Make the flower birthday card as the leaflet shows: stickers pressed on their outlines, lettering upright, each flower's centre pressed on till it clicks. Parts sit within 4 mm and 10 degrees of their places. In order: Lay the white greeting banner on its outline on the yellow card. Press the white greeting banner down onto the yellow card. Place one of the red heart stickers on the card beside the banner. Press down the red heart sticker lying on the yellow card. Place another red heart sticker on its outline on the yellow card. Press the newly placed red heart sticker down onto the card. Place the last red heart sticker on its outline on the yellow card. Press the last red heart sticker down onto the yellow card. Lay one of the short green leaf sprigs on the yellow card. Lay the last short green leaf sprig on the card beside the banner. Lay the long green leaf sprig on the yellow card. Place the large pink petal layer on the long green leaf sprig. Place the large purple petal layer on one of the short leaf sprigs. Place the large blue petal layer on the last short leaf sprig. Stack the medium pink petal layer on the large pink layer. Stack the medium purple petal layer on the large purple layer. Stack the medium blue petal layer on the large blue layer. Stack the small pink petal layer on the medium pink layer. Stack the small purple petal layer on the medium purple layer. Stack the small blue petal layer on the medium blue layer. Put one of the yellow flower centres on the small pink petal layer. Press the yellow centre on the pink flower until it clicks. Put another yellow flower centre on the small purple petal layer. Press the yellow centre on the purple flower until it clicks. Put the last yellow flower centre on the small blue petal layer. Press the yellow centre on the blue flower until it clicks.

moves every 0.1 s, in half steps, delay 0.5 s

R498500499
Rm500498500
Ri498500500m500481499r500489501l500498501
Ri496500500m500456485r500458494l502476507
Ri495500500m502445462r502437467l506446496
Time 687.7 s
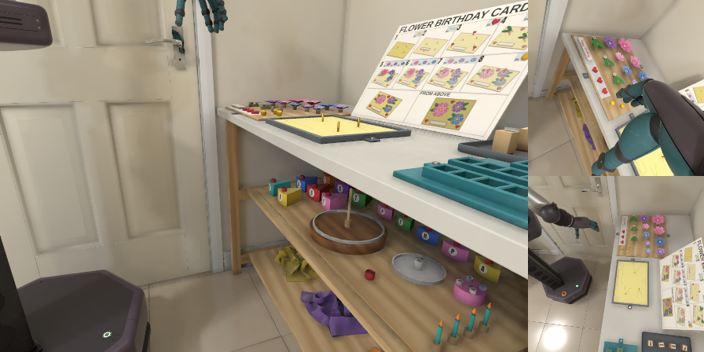C518 R457470457500600500553500585096t515488623i521606624m504606625r487607622l472604602e383356426

Rm502460457r503450448l507439468
Ri498500500m502483470r502478457l505462455
Rl501489465
Rm500499494l500500486
Rt500501500i500499500m500500495r500501495l500502494
R494494508500502500500t500512501i500489501
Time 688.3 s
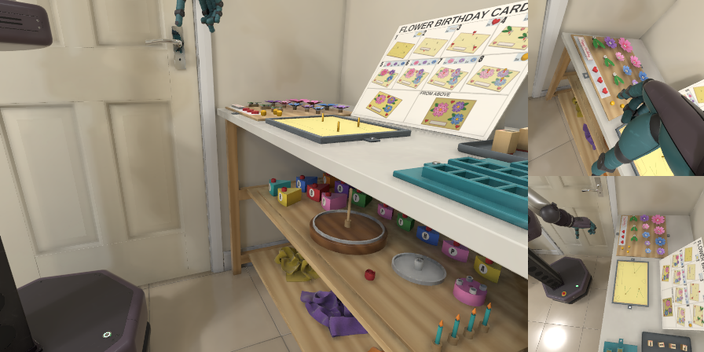C518 R457470457500600500553500585073t515488623i516605624m505547591r489543590l477549597e383356426

R486488522500508500500t500514501i500487501
R473478543500514500500t500515501i500485501
R460468561500520500500t500506500i500497500
R450460579500526500500t500512500i500487500m500500499r500500499l501500499
R444454591501532498500t500505500i500495500m501500500r500499500l501500500
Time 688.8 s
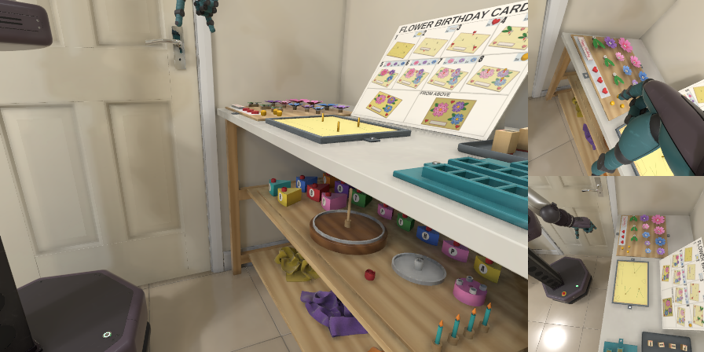C518 R457470457500600500553500585066t515491624i515601625m506544575r490540567l478539560e383356426

R444454593501532498500t500515500i500485500m500500499r500500499l500500499
R446456588501530498500t500499500i500502500m500500501r500500501l500499500
R449460580500528500500
R454460574502526501500
R458462571502524501500
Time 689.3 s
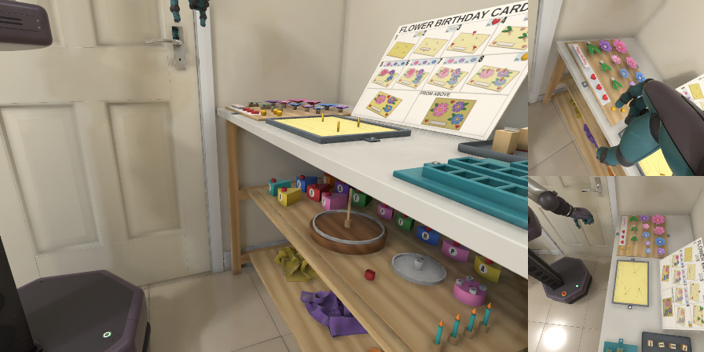C518 R449463471499600500565501576038t515510624i515583625m506544574r490540566l479539559e371352431

R459464569502524501500
R457464573500526500500
R454462576500528500500
R454458580501530498500
R454458580501530498500
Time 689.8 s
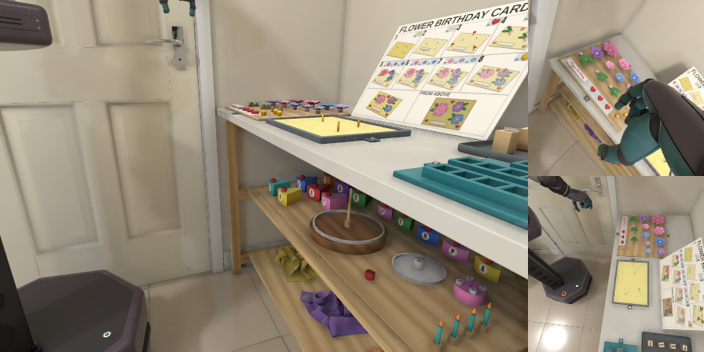C518 R438455489500600500579500561040t515510624i515584625m506544575r490540566l479539559e357351433

R456460575501528498500
R464468561502522501500
R473476543502516501500
R486488522
hold
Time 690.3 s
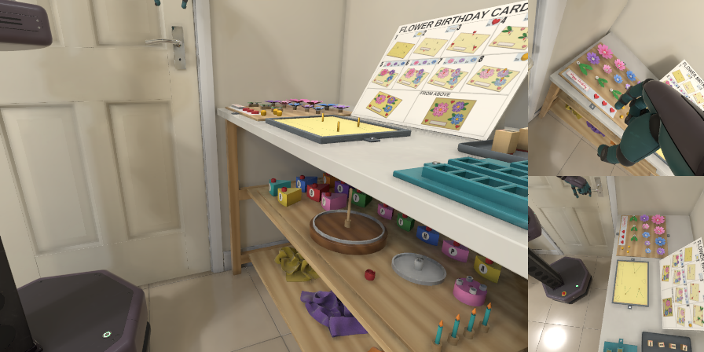C518 R428447505500600500590500544040t515509624i515584625m506544575r490540566l479539559e355350433

hold
hold
hold
hold
R500498496
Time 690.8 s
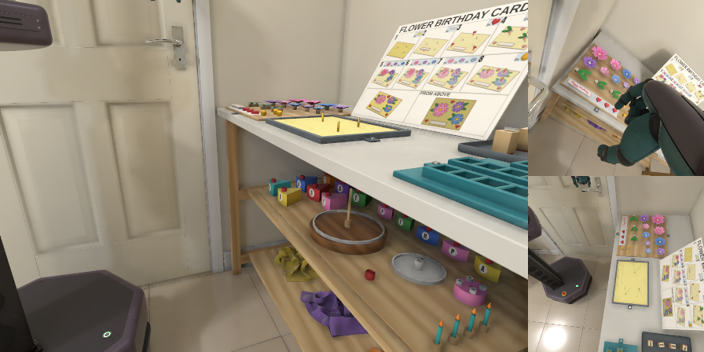C518 R423442515500600500594500534040t515509624i515584625m506544575r490540566l479539559e356351435

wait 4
B504494500
B510484500
B518473500
B525463500
B530455500
B532451500
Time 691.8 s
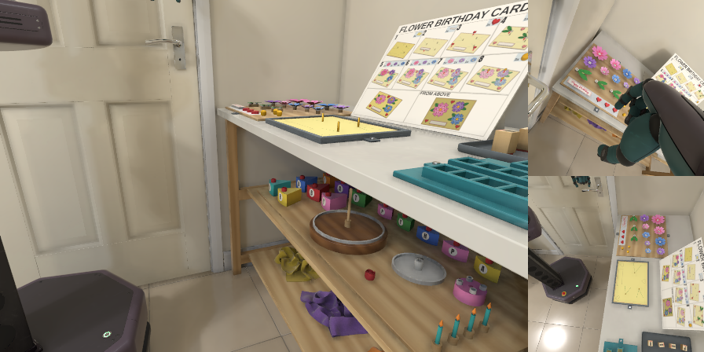C518 R423442514500600500594500534040t515509624i515584625m506544575r490540566l479539559e357351435

B533450500
B531453500
B527459500
B522467500
B515478500
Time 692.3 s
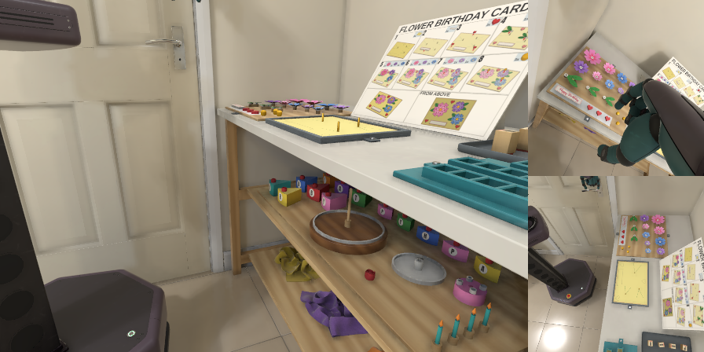C518 R446442515500600500594500534040t515509624i515584625m506544575r490540566l479539559e382351436

B507489500
hold
hold
hold
hold
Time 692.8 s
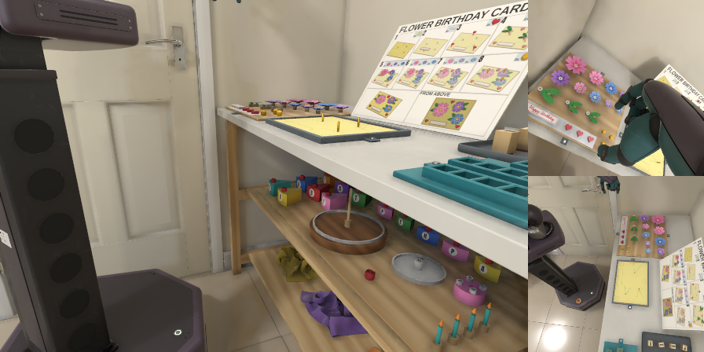C518 R473442516500600500594500534040t515509624i515584625m506544575r490540566l479539559e406351437

hold
hold
hold
hold
R501502498
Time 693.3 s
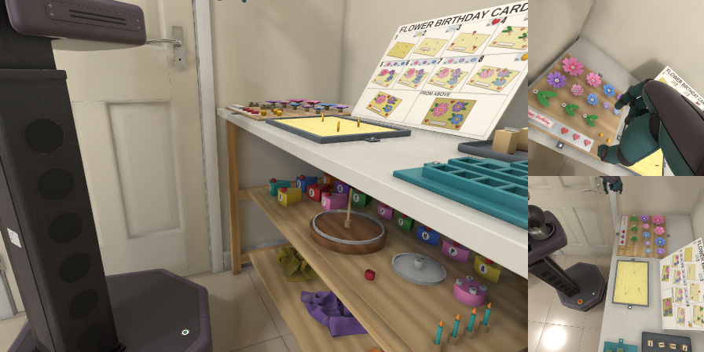C518 R474442516500600500594500534040t515509624i515584625m506544575r490540566l479539559e407351437

R501510498e500512500
R499522497e500524500
R499534497e498536499
R499544497e500544500
R501554498e501550503
R501562498e505552504
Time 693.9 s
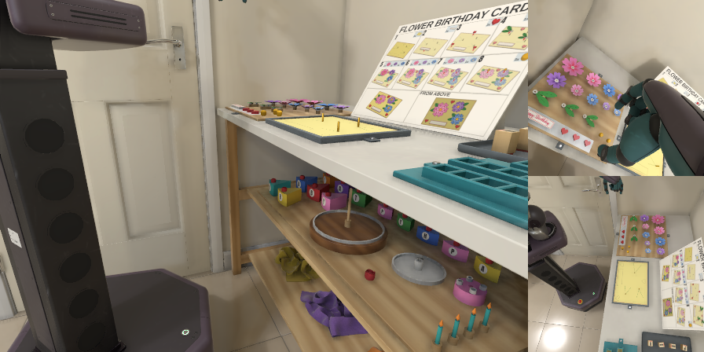C518 R475443516500600500594500534040t515509624i515584625m506544575r490540566l479539559e407351437

R501558498e503552503
R499554497e502552501
R499550497e500552500
R499552497e500552500
R501550498e498552499
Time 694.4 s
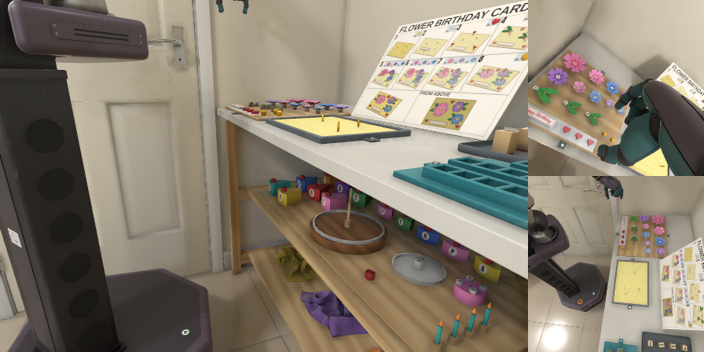C518 R475453516500600500594500534040t515509624i515584625m506544575r490540566l479539559e408360437

R501550498e500552500
R501552498e500552500
R499550497e500552500
R499552497e500552500
R499548497e498552499
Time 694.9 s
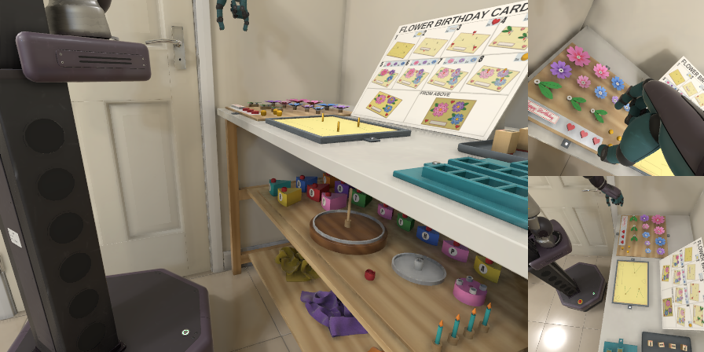C518 R474465516500600500594500534040t515509624i515584625m506544575r490540566l479539559e408371437

R501550498e500552500
R501550498e500552500
R501552498e500552500
R501550498e500552500
R499552497e500552500
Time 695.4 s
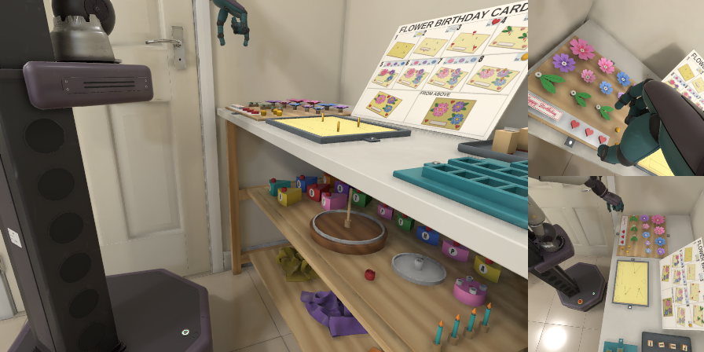C518 R474476516500600500594500534040t515509624i515584625m506544575r490540566l479539559e408383437

R499550497e500552500
R499550497e500552500
R501550498e500552500
R501548498e500552500
R501542498e497552497
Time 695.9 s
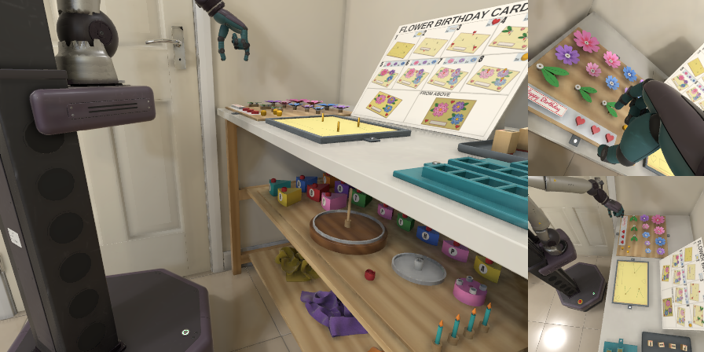C518 R475487516500600500594500534040t515509624i515584625m506544575r490540566l479539559e408394437

R501532498e496546494
R499520497e497530497
Re499514497
hold
hold
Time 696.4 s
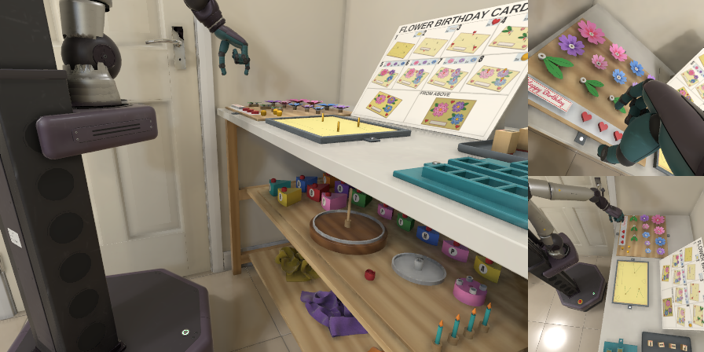C518 R475498516500600500594500534040t515509624i515584625m506544575r490540566l479539559e408405437

R501500498
hold
hold
R499508513502500501500t500511500i500489500
R498518530505498502500t500505500i500495500m500500499r500500499l500501500
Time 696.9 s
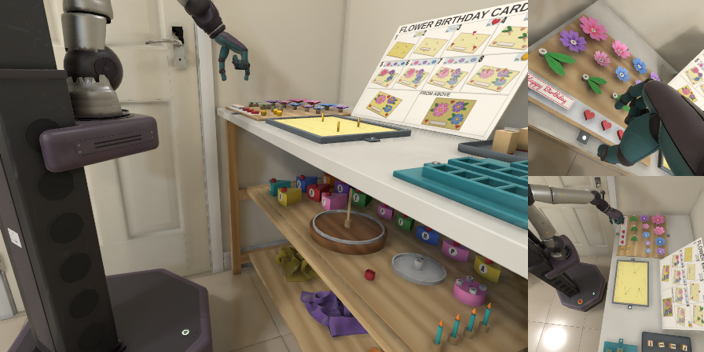C518 R474500516500600500594500534040t515509624i515584625m506544575r490540566l479539559e407409436

R497534551507496503500t501517498i501484498m500500497r500500497l500501498
R498544569511496505500t500503500i500495500m500500499r500500499l501500500
R495554585513494506500t499502500m500500501r500500501l501500501
R496558594515494505500t500505499i500494499m500500501r500500501l500500501
R496556594515494505500t501519496i502481495m500500497r500500498l500500498
R497550586515494505500t500499500i499502500m500500501r500500501l500500501
R497542571513496506500m500500501r500500501l500500501
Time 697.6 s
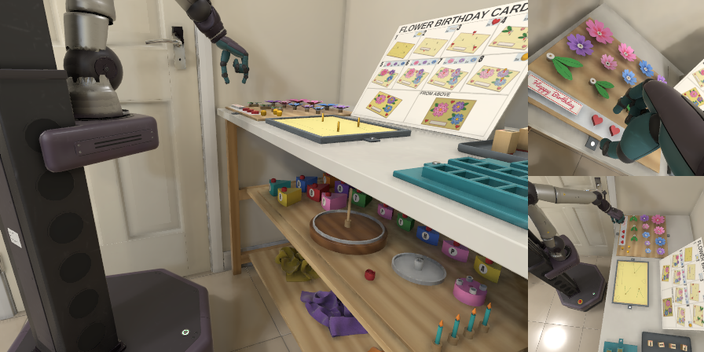C518 R474505524498600504594501535020t516522624i516570625m506544573r490540565l479539558e411410443

R497536551509496504500m500500502
R498522530
R499510513
hold
hold
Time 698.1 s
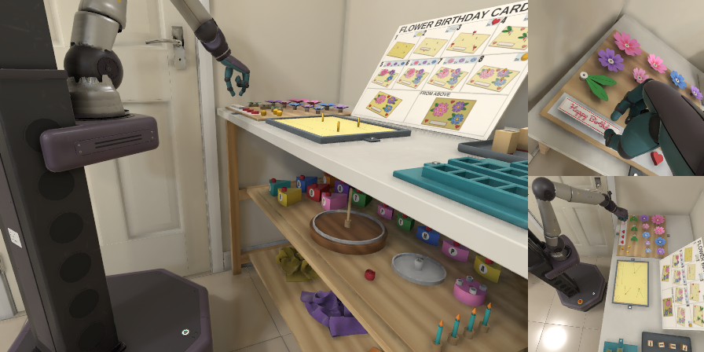C518 R473517543494599514592500539016t515525623i515569625m506543574r490540566l479539560e420414458

hold
R499508497502508501500
R497514497502514501500
R497522497
R499526497
R499526497
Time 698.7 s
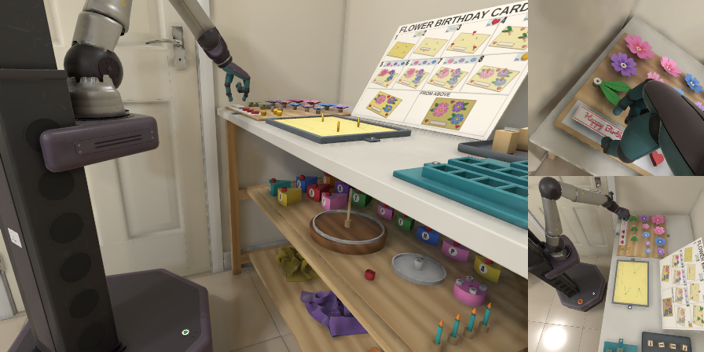C518 R473520547493599515591500540022t515521624i515572625m506543574r490540566l478539560e421416462

R501520498
R499512497
hold
hold
hold
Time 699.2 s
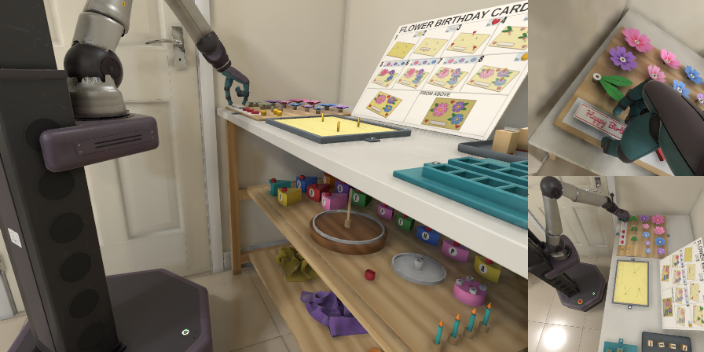C518 R473524547493598517594500535022t515521624i515572625m506543574r490540566l478539560e420417466

R501500498t500500501
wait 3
Rt500506500i500496500
hold
Rt500507499i500496500
Rt500507499i500496500
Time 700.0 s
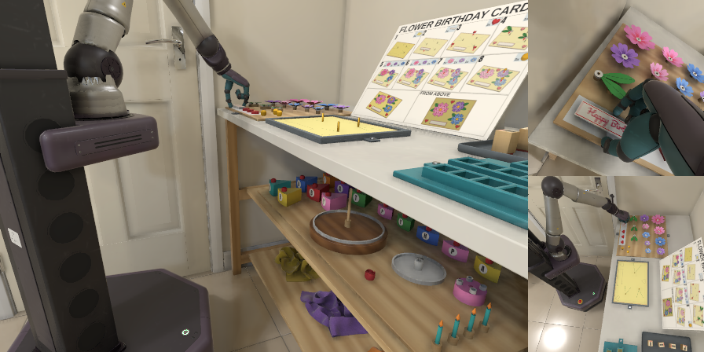C518 R473525547493598517594500535022t515521625i515573625m506543574r490540566l478539560e420418466

Ri500496500
Rt500499500i500496500
Ri500495500
Rt500502500i500498500
Rt500504499i500498499m500500499r500500498l501500498
Rm500500498
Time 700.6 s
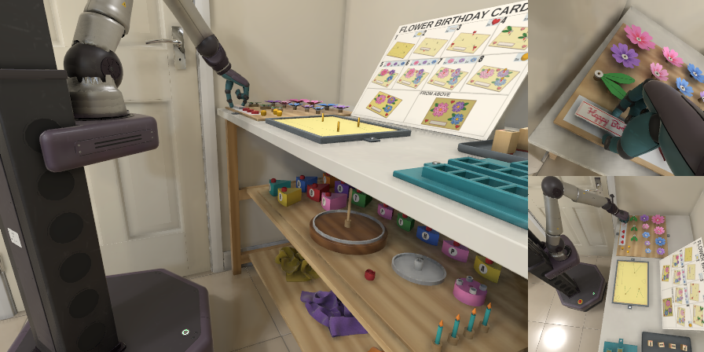C518 R473525547493598517594500535015t515526625i515568625m506543574r490540566l478539560e420418466

Rm500500497r500500497l500500498
R502500496
Rm500500498l500501499
Rr500501499
hold
R501496498
R501492498
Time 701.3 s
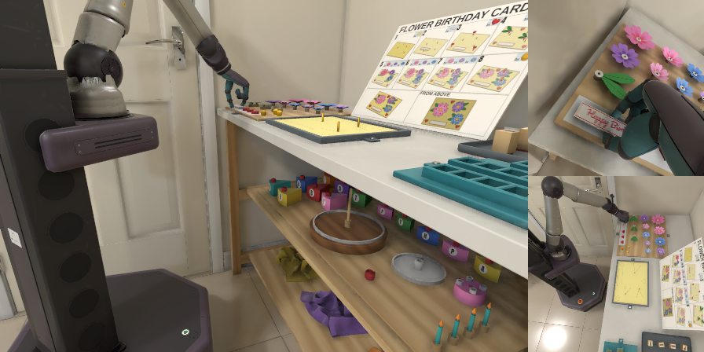C518 R473525547493598517594500535013t515526624i515565625m506544571r490540563l478539557e420418467

R501484498
R501474498i500498500
R503462488
R509454474
R520452450
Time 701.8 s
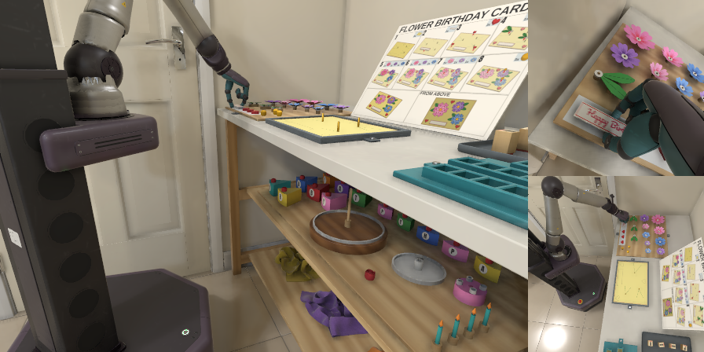C518 R473525547493598516594500535013t515527624i515566625m506544570r490541562l479540557e420418466

R530458428
R537470405500502500500t501502500
R544484390
R546494380
R548498375
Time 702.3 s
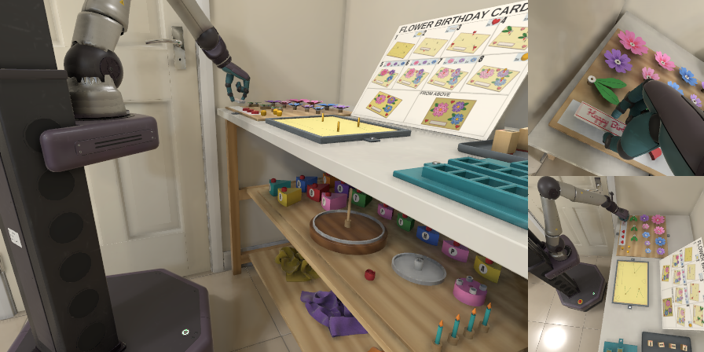C518 R474518544494598517594500535013t515527624i515566625m506543570r490541562l479540557e419415459

R548498375
R550498376498500499500
R550500376
R549500373
R549500373
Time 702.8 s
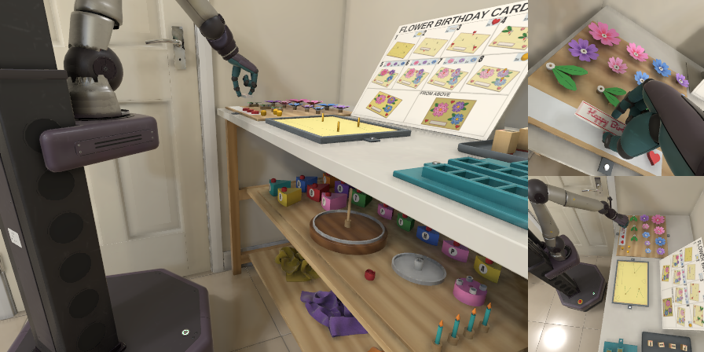C518 R483514521494598517594500534013t516527624i515566625m506543570r490541562l479540557e417411445

R549498373
R551500374
R551498374
R551500374
R550498376e517504462
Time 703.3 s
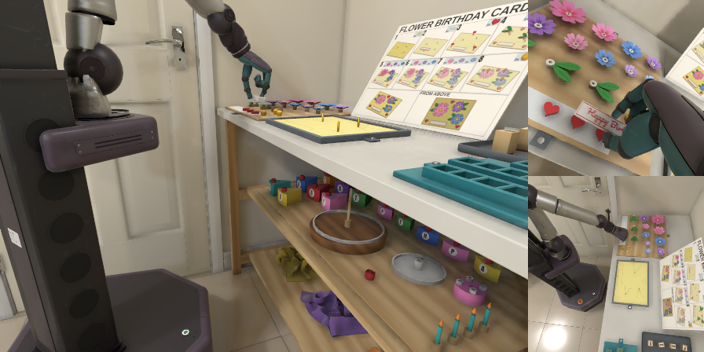C518 R494514494494598516594500534013t516527624i515566625m506543570r490541562l479540557e414409434

R548500375
R548500375
R547508379
R544526386t499502500
R536538402500502500500
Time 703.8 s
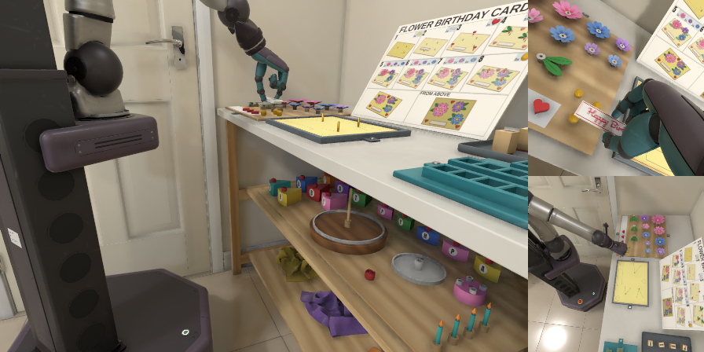C518 R505514468494598517594500534013t516527624i515566625m506543570r490541562l479540557e416410427

R529540423
R518532449t500503499i501497499
R510518472
hold
hold
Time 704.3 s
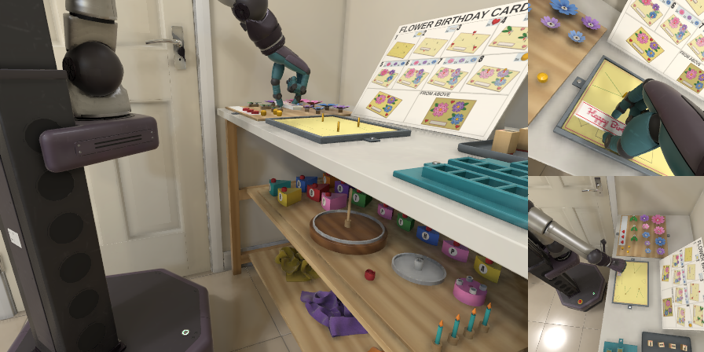C518 R514517443494598517594500534013t515527624i515566625m506543570r490541562l479540557e424412417

hold
hold
hold
hold
R497498503
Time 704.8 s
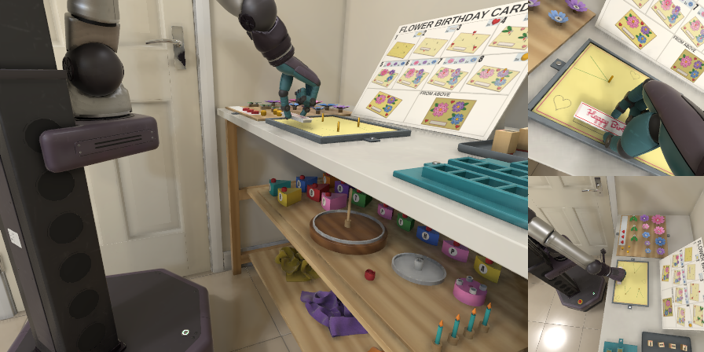C518 R517522436494598517594500533012t515527624i516565625m506544570r490541562l479540557e428414412

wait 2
R499500502
hold
Rt501503500
hold
R501502498
R504506495500502500500
R505512493500504500500
R503514497
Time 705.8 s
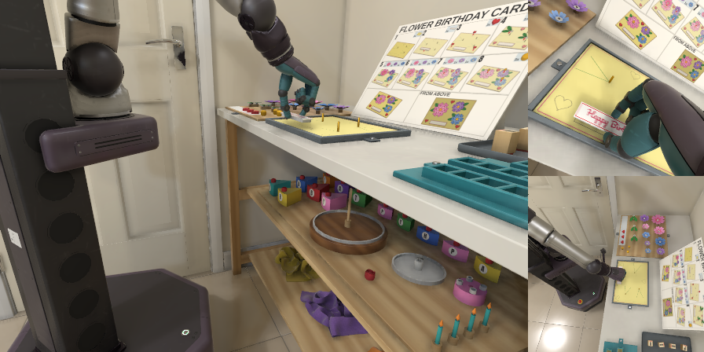C518 R517521436494598517594500533012t515527624i516565625m506544570r490541562l479540557e428414412

R501514498
R500512500
R498510499
hold
hold
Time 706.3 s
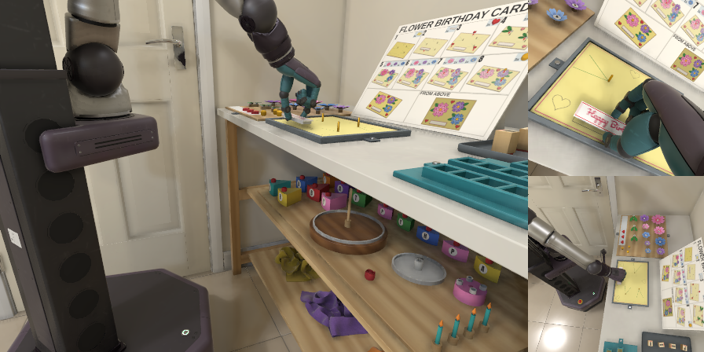C518 R517523436494598517595500532012t515527625i516565625m506544570r490541562l479540557e429415411

hold
Rt501501500i500499500
Rt500499500i500499500
Rt500497500i500502500
R499500502t500495500i500504500
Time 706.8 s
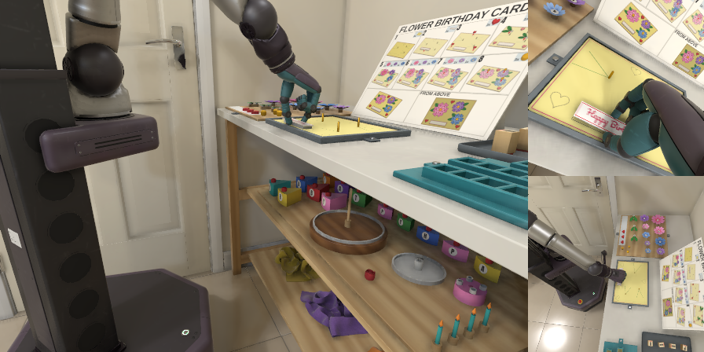C518 R518525435494598517595500532012t515527625i516565625m506544570r490541562l479540557e430416410

Rt500493500i500506500m500500501r500500501l500500501
Rt500493500m500500502r500500502
Rt500493500m500500502l500500501
Rm500500503r500500502l500500501
R498496499t499493500
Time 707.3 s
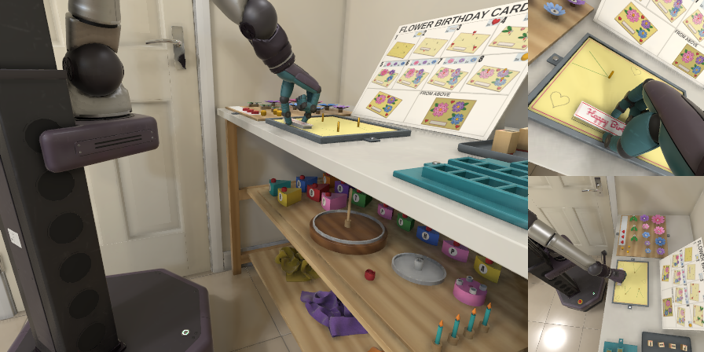C518 R518525435494598517595500532015t515526624i516568625m506544570r490541562l479540557e430416410

R498490499i499500500r500499501
R495484498t499493501l501499501
R487484494
R478486490t500499501
R469492486t500503500
R469498486t501504500e477490512
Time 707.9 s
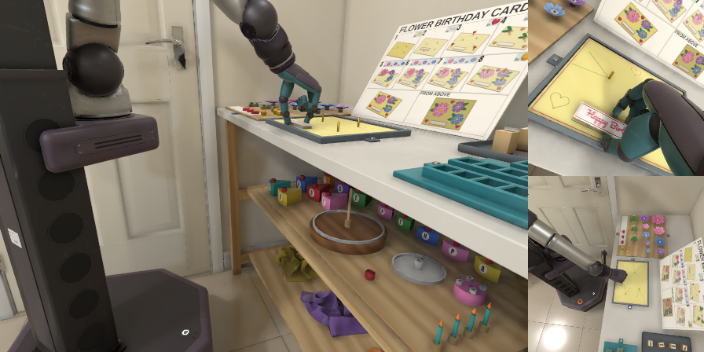C518 R518525436494598517595500532021t515522624i516572625m506543574r490541565l478540558e430415411

R476504490e488494512
R487508494t500502500e498498510
R495510496e505500504
R498508499e505500502
hold
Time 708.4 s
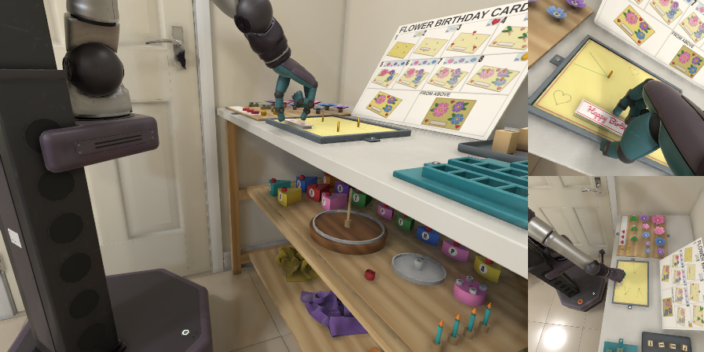C518 R514522434494598517595500532025t515518625i515573625m507543574r490540566l479539559e425414412

hold
Ri500501501
hold
hold
R498500499t500501500i500499500
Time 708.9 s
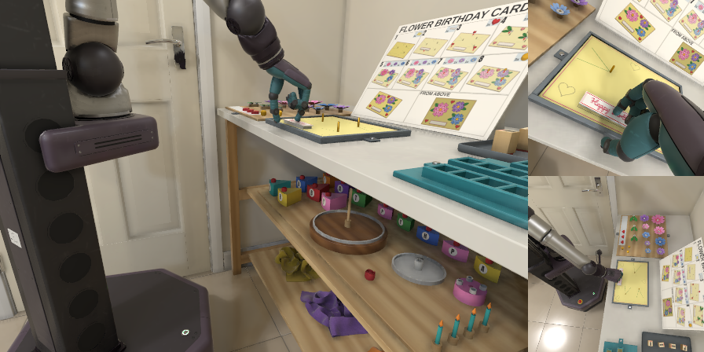C518 R512523433495598517595500532023t515520625i515572625m507543574r490540566l479539559e425413414

R498490499499500502500t500504499i500497499m500500499r500500499l500500499
R497478501m500500498r500501498
R498466504m500500497l500500498
R495458517498494499500i500499500r500501498
R489454535498488499500i500501500m500500502r500500502l500500501
R482464562496478498500i500500501m500500501r500500501l500500501
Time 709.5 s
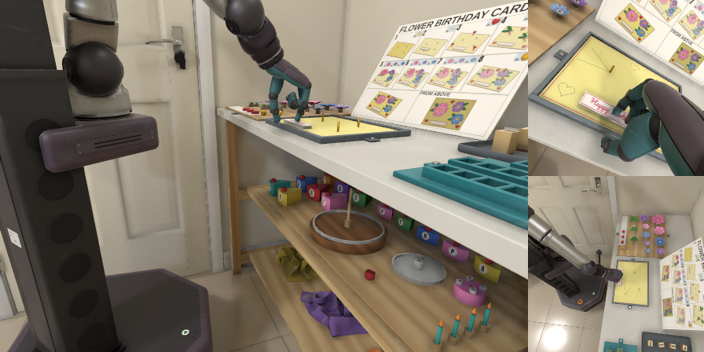C518 R512523433495598517595500532021t515522624i515571625m507543574r490540566l479539559e425413414

R475478583495470498500r499500500l501500500
R467492604493462497500t500501500i500499500m500500498r500500498l500500499
R463496615493458497500i500498499m500500501r500499501l500500501
R459500622493456495500t500502500i500498499m500500501r500500501l500500501
R459500624493456495500t500500501i500499500m500500502r500500502
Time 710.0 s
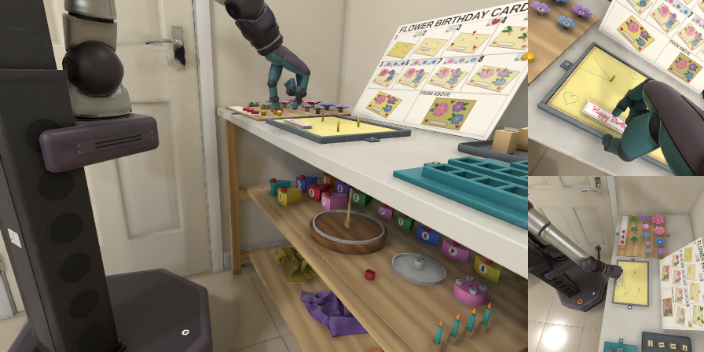C518 R510515438494599515593500537017t515524624i515570625m507543573r490541565l479539558e419411420

R460500625494456493500i500499500m499500500r500500499l500500499
R460498625494456493500t500501500m500500499
R460498625494456493500t500499500i499501501m500500501r500500501l500500501
R459500622494456493500
R462512616496458494500
